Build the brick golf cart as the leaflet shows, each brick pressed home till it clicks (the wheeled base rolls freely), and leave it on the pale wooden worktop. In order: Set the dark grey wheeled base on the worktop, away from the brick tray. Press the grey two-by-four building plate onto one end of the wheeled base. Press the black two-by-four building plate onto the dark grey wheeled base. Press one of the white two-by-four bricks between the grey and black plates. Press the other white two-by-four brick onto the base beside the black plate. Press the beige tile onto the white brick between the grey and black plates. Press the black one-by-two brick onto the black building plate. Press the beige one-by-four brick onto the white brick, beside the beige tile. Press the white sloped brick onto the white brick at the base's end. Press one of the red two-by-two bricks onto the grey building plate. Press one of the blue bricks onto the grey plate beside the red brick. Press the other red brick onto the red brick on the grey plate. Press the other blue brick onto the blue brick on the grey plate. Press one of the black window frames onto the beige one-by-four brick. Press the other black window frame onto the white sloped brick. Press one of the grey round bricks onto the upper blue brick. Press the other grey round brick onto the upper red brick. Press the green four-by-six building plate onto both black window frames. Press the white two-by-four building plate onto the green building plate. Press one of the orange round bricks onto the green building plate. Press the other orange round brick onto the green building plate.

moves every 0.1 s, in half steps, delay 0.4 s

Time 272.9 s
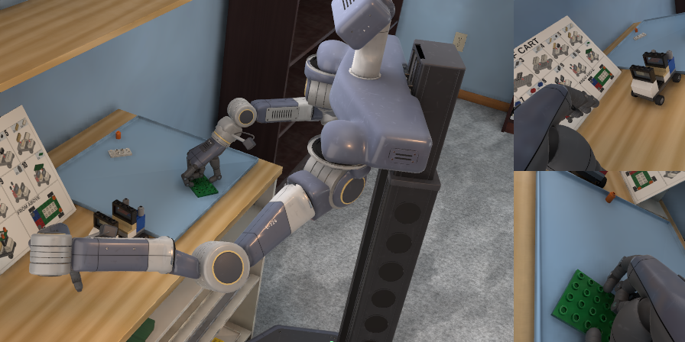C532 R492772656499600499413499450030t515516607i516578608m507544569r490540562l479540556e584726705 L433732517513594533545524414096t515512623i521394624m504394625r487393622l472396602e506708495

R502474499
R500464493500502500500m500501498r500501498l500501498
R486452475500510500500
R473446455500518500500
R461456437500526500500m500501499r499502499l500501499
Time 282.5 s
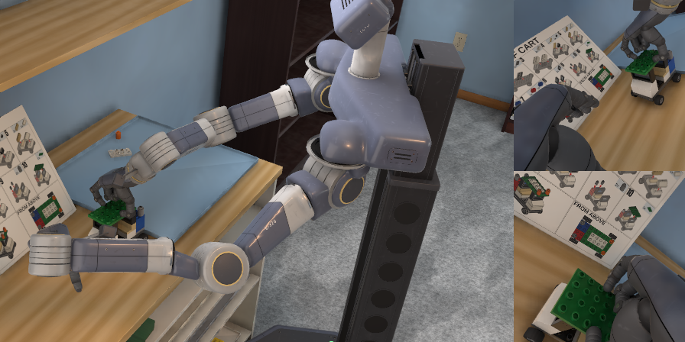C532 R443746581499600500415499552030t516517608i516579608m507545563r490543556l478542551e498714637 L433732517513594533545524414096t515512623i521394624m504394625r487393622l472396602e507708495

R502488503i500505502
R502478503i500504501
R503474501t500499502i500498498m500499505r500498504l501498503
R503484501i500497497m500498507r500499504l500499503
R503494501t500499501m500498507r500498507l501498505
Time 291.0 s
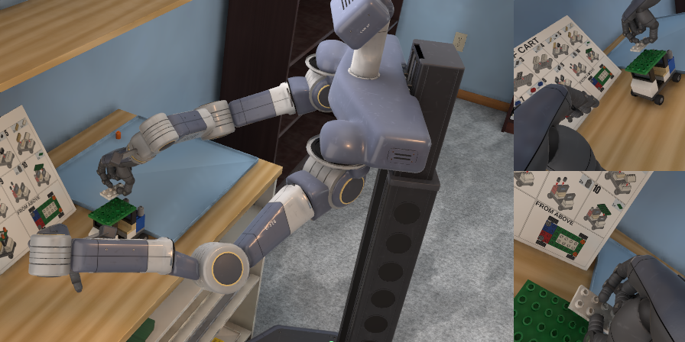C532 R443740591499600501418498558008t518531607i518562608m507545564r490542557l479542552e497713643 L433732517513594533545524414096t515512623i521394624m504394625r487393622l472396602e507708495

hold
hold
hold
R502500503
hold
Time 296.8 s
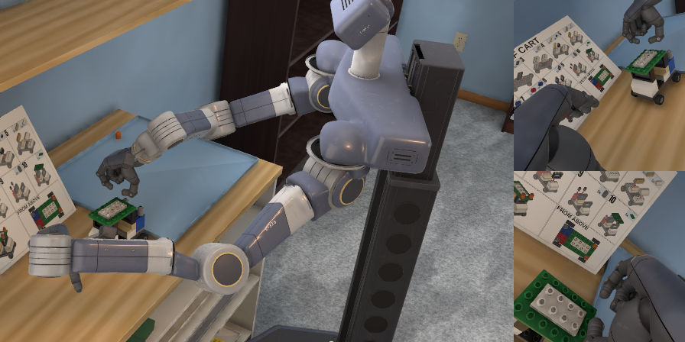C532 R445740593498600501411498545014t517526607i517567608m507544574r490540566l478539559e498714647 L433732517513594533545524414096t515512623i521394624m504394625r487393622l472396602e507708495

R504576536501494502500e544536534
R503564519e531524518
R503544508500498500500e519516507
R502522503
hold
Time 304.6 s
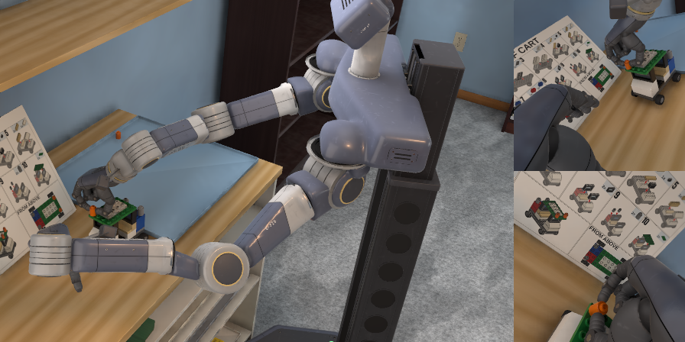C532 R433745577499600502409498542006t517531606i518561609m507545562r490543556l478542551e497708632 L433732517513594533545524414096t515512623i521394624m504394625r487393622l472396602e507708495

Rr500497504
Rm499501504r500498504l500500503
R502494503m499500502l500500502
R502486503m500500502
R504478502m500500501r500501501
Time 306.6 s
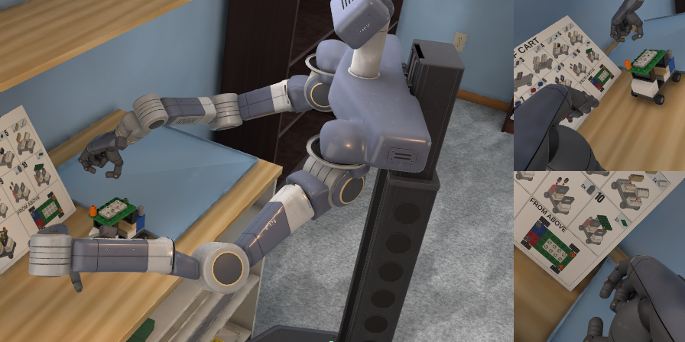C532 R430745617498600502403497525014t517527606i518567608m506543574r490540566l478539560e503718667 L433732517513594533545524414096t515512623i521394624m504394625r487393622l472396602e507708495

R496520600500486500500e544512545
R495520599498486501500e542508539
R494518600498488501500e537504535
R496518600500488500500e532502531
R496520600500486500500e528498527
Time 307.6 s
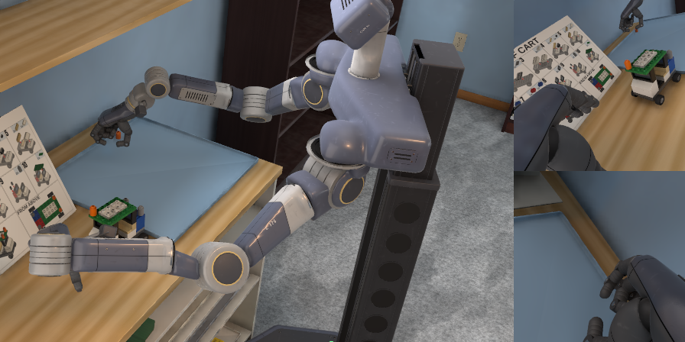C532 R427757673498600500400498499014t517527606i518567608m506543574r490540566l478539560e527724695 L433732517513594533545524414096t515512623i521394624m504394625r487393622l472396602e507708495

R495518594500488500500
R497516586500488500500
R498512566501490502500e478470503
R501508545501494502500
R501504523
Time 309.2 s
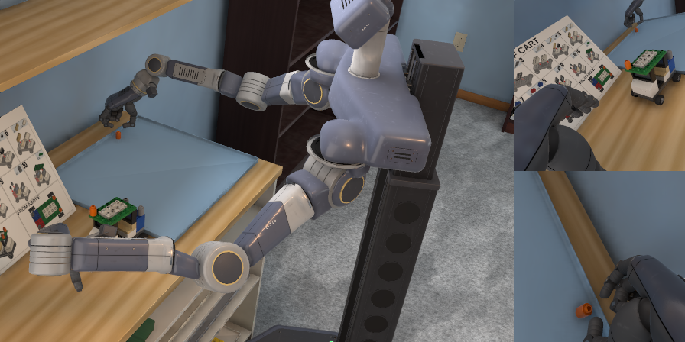C532 R424766714497600499402497480014t517527606i518567608m506543574r490540566l478539560e525716699 L433732517513594533545524414096t515512623i521394624m504394625r487393622l472396602e507708495

hold
hold
hold
hold
hold
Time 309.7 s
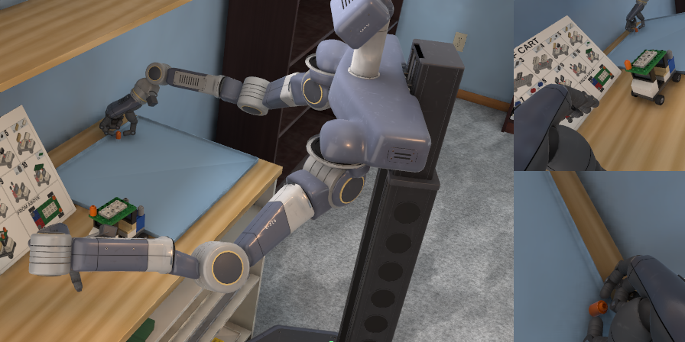C532 R425772712497600500402497480014t517527606i518567608m506543574r490540566l478539560e526719698 L433732517513594533545524414096t515512623i521394624m504394625r487393622l472396602e507708495

R502496499
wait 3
Rt500505500i500495500
hold
Ri500495500
Ri500495500
Rt500501500i501495500
Rt500502500i501495500
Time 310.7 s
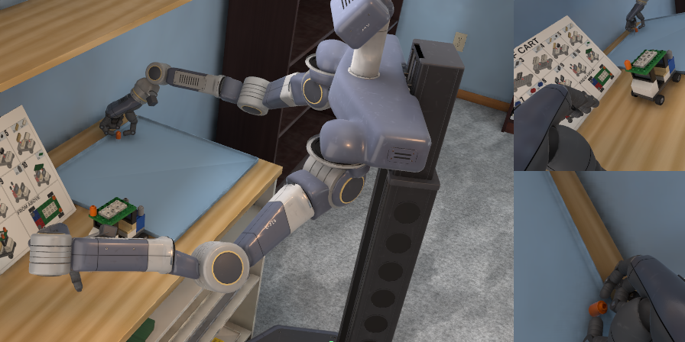C532 R425772712497600500402497480013t517527606i518567608m506543574r490540566l478539560e526719698 L433732517513594533545524414096t515512623i521394624m504394625r487393622l472396602e507708495

Rt500499499i500499499
Rt500501498i500498498m500500499r500500499l501500499
Rt501504498i501496497m500500497r500500497l501500497
Rt501505498i501495498
Rt501505499i501494498m500500497r500500497l501500497
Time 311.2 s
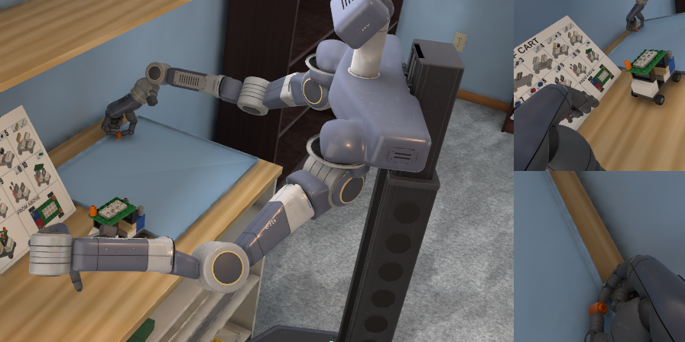C532 R425772712497600500402497480005t517532607i518560608m506543574r490540566l478539560e525719698 L433732517513594533545524414096t515512623i521394624m504394625r487393622l472396602e507708495

Rm500500497r500500497
Rt500505498i501493497m500500497r500500497l500500498
Rm500500497r500500497l500500498
Rm500500497r500500497l500500498
R502496499
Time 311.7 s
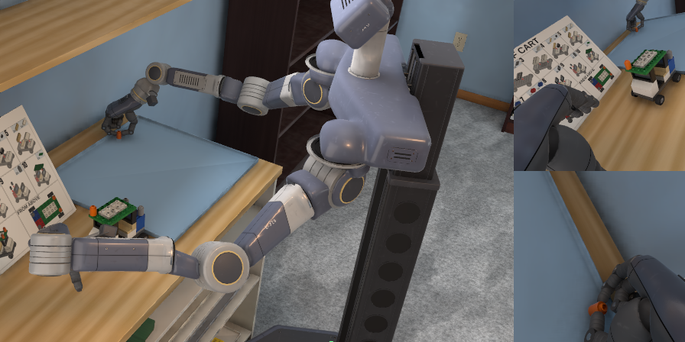C532 R425772712498600500402498480003t518533606i519559608m506543571r490540563l479540556e526719698 L433732517513594533545524414096t515512623i521394624m504394625r487393622l472396602e507708495

R503490498m500500497r500501498l500501498
R504480495
R503470491
R503466472500496500500m500501498r499501499l500501499
R505468442500490500500
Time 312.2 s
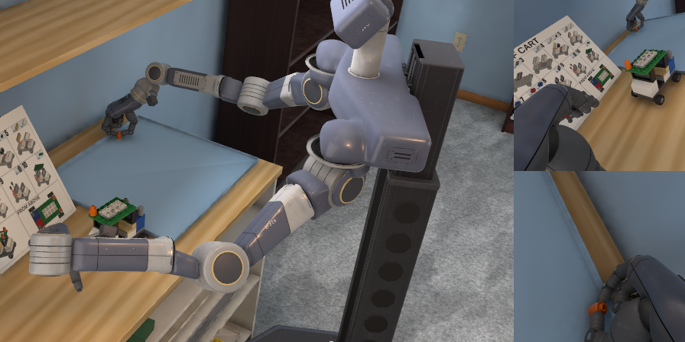C532 R425772712498600500402498480003t518533606i518559608m506544566r490540559l479540553e526719698 L433732517513594533545524414096t515512623i521394624m504394625r487393622l472396602e507708495

R506474417500486500500
R507476405500484500500m500501500r500502499e502508496
R506478400500484500500e497504495
R506478400499484498500e492504491
R506478400499484498500e487504487
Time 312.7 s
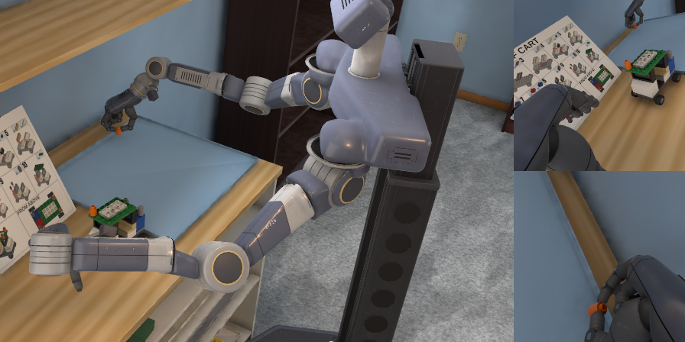C532 R425765707498600500403498478004t518533606i518559608m506544563r490541557l478541552e527720699 L433732517513594533545524414096t515512623i521394624m504394625r487393622l472396602e507708495

R507478402500484500500e483502485
R507478402498484501500e482500483
R510478402500484500500e477498484
R510480402500484500500e474496481
R511478404500484500500
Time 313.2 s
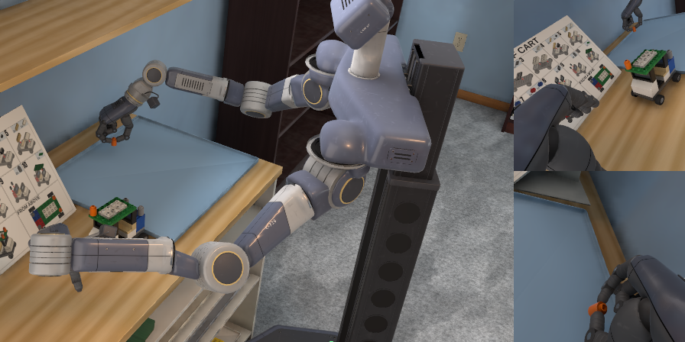C532 R427758678498600500408498462004t518533606i518559608m506545563r490543556l478542551e527722697 L433732517513594533545524414096t515512623i521394624m504394625r487393622l472396602e507708495

R513476403500482500500
R515478402497482499500
R516478404497484499500
R516478404500484500500e465484473
R517478405500484500500e464482471
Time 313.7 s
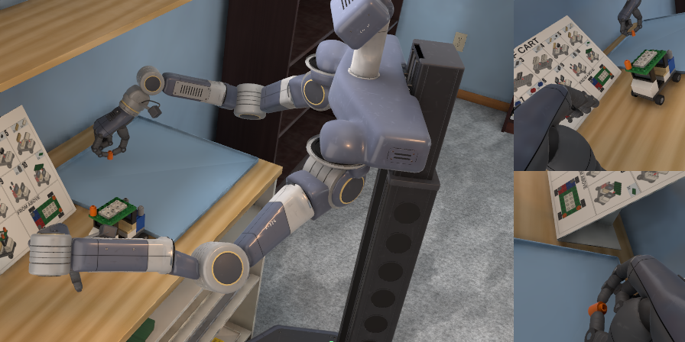C532 R429753650498600500415498448004t518533606i518559608m506545563r490543556l478542551e521721692 L433732517513594533545524414096t515512623i521394624m504394625r487393622l472396602e507708495

R519478404500484500500e465484465
R520478403500484500500e466486460
R520478406498484501500e466486455
R520478406498484501500e467484453
R521478405500486500500e466480448
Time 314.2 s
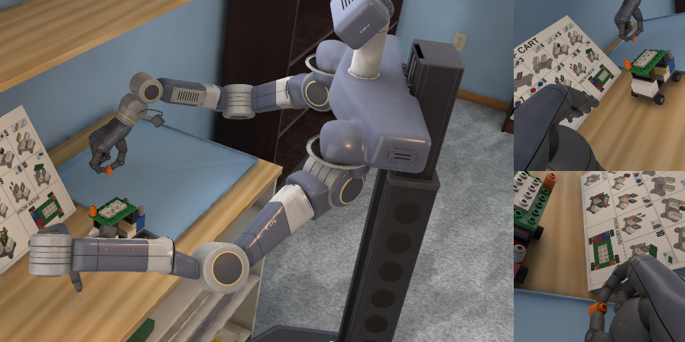C532 R433747623498600499424498435004t518533606i518559608m506545563r490543556l478542551e513719685 L433732517513594533545524414096t515512623i521394624m504394625r487393622l472396602e507708495

R521478405500484500500e467476445
R520480406500484500500e469476442
R519482409498484501500e474482438
R520490413498486501500e479484439
R514504434498490501500
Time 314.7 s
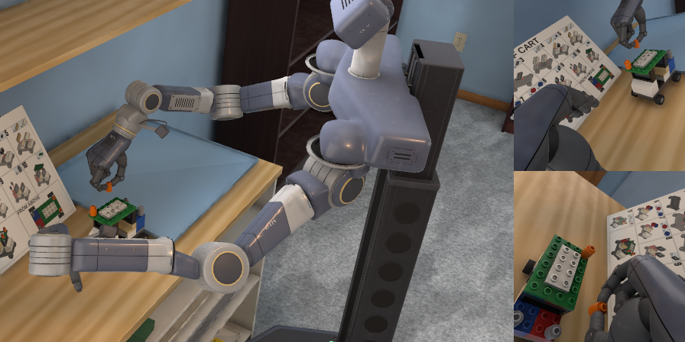C532 R438741595498600499435499424004t518533606i518559608m506545563r490543556l478542551e503714672 L433732517513594533545524414096t515512623i521394624m504394625r487393622l472396602e507708495

R509520466500494500500
R505524490
R503512501
hold
hold
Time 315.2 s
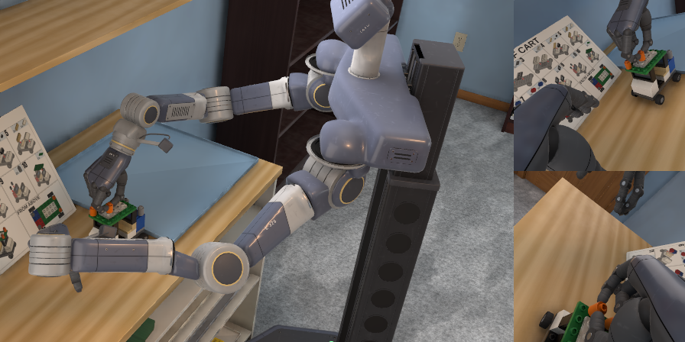C532 R442738571499600499446498416004t518533606i518559608m506545563r490543556l478542551e497709657 L433732517513594533545524414096t515512623i521394624m504394625r487393622l472396602e507708495

hold
hold
hold
hold
R502498503
hold
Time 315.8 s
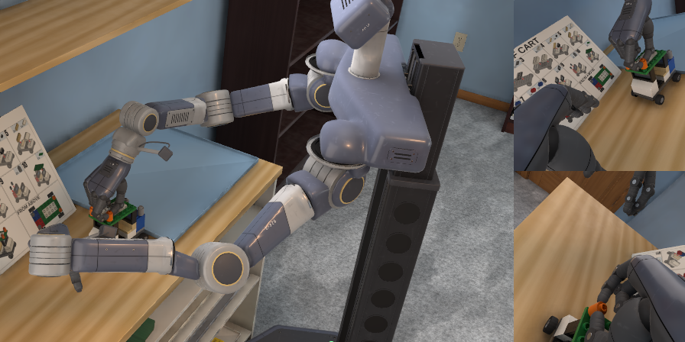C532 R443742569499600499447499415004t518533606i518559608m506545563r490543556l478542551e497710655 L433732517513594533545524414096t515512623i521394624m504394625r487393622l472396602e507708495

R502498503
hold
hold
R502500503498500501500
R501502504497500502500
R501506504497500502500
R501508502
R501506502
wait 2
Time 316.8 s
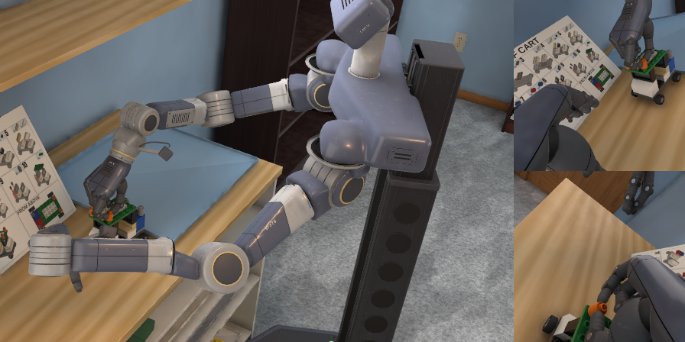C532 R442742570498600498447497415004t518533606i518559608m506545563r490543556l478542551e498711656 L433732517513594533545524414096t515512623i521394624m504394625r487393622l472396602e507708495

hold
hold
R503502501
R503508501t500507497i502490494
R502514503
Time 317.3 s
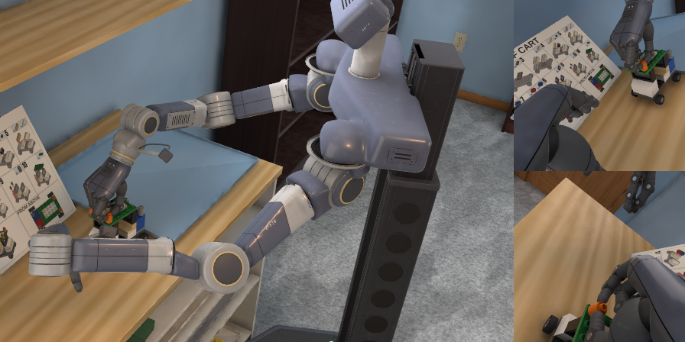C532 R442743570498600497447497415004t518533606i518559608m506545563r490543556l478542551e498712657 L433732517513594533545524414096t515512623i521394624m504394625r487393622l472396602e507708495

R502512503
hold
R501506502
R501502502
R502500503
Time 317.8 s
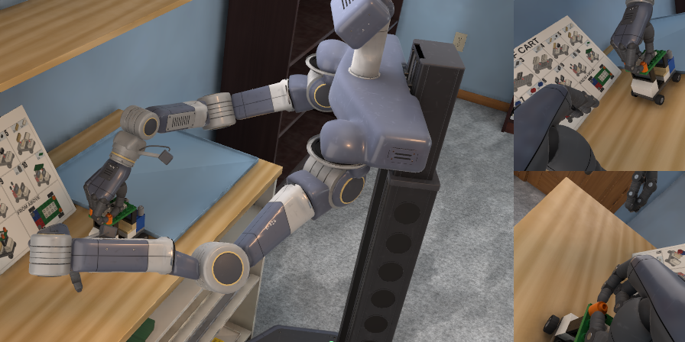C532 R442745570498600497447496415004t518533606i518559608m506545563r490543556l478542551e498713657 L433732517513594533545524414096t515512623i521394624m504394625r487393622l472396602e507708495

hold
R502498503
hold
hold
Rt500505498i501493496
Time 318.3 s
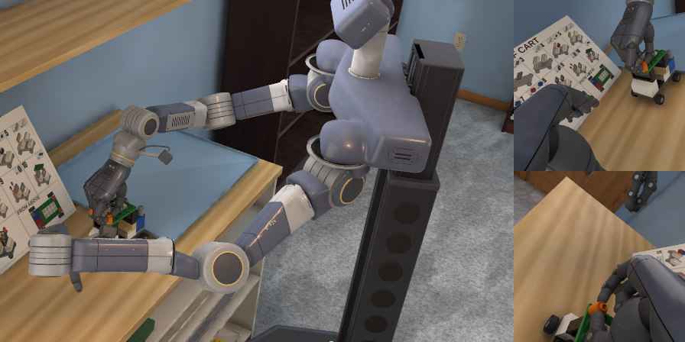C532 R442744570498600497447497415004t518533606i518559608m506545563r490543556l478542551e498713656 L433732517513594533545524414096t515512623i521394624m504394625r487393622l472396602e507708495

Rt500502500i500497499
Rt500499500i500501500
Rt500497500i500502500
Rt500496500i500503499
Rt500495500i500504500
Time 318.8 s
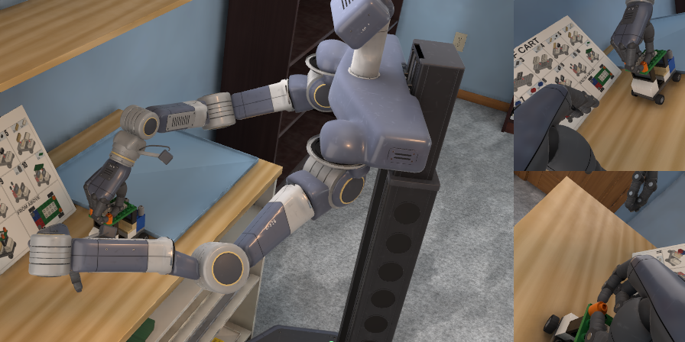C532 R442744570498600498447497415004t518533606i518559608m506545563r490543556l478542551e498713657 L433732517513594533545524414096t515512623i521394624m504394625r487393622l472396602e507708495

Rt499490501i498512500m500499505r500500503l500499501
Rt497489500i498514500m500498507r500499504l501498505
Rt499491500m500498507r500498507l500499504
Rm500500506l500499503
Rm500500504r500500503l500500502
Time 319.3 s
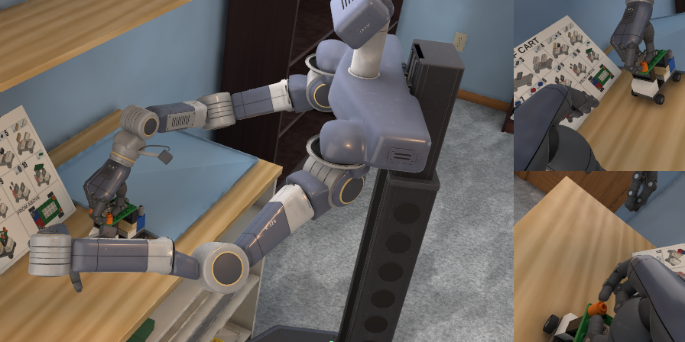C532 R442744570498600498447497415012t518528606i518564608m506545563r490543556l478541551e498713657 L433732517513594533545524414096t515512623i521394624m504394625r487393622l472396602e507708495

Rm500500503r500500502
R503496501r500500502l501500502
R503492501
R504486502r500499501l500500502
R502478503r500499501
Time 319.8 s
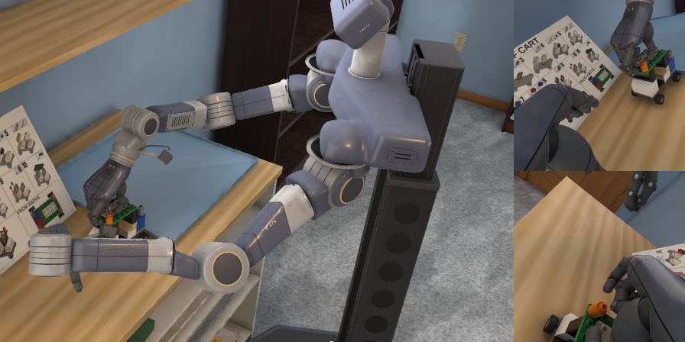C532 R442744570498600497447497415028t516517606i516577608m506543573r490541563l478540556e498713657 L433732517513594533545524414096t515512623i521394624m504394625r487393622l472396602e507708495

R502474503
R509476511
R517478522
R530484545e510504544
R542490564
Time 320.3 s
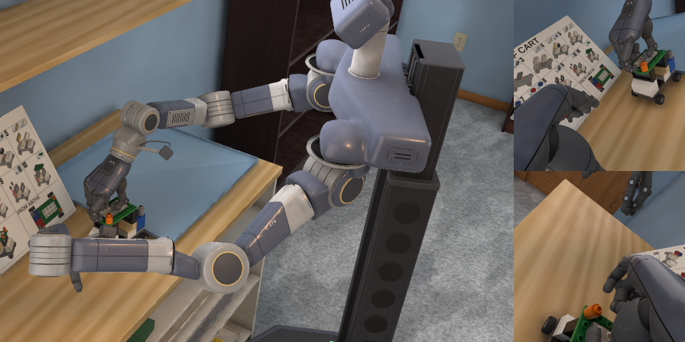C532 R442741570498600497447497415028t516517607i516577608m506543574r490540566l478540559e498712657 L433732517513594533545524414096t515512623i521394624m504394625r487393622l472396602e507708495

R549492571
R552494571
R550494570
R547494567e536514555
R538494554
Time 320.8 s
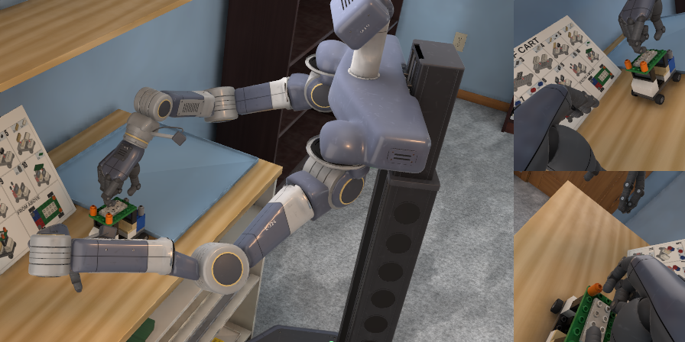C532 R450737581497600497447496415028t516517607i516577608m506543574r490540566l478540559e500713666 L433732517513594533545524414096t515512623i521394624m504394625r487393622l472396602e507708495

R527496537
R515498519
hold
hold
hold
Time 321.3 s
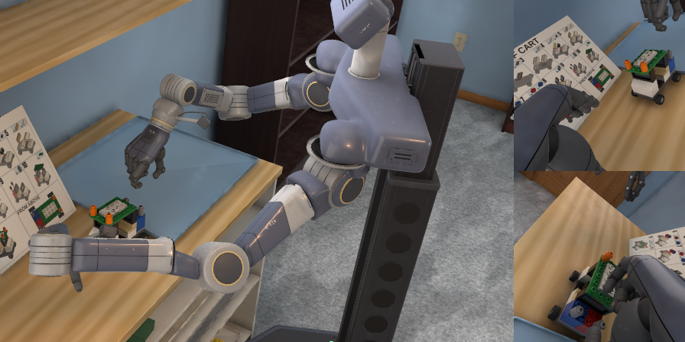C532 R461735598497600497447496415028t516517607i516577608m506543574r490540566l478540559e510718681 L433732517513594533545524414096t515512623i521394624m504394625r487393622l472396602e507708495

hold
hold
hold
hold
hold
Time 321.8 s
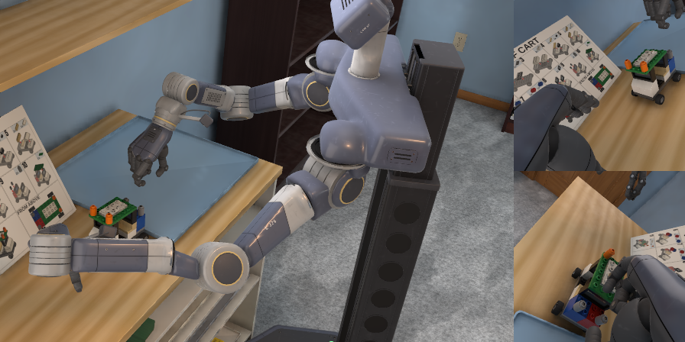C532 R462735599498600497447497415028t516517607i516577608m506543574r490540566l478540559e512719683 L433732517513594533545524414096t515512623i521394624m504394625r487393622l472396602e507708495

hold
hold
hold
hold
hold
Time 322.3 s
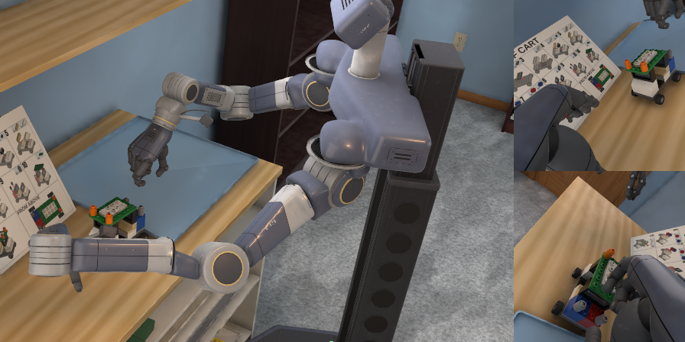C532 R462735599498600497447497415028t516517607i516577608m506543574r490540566l478540559e512719683 L433732517513594533545524414096t515512623i521394624m504394625r487393622l472396602e507708495

done
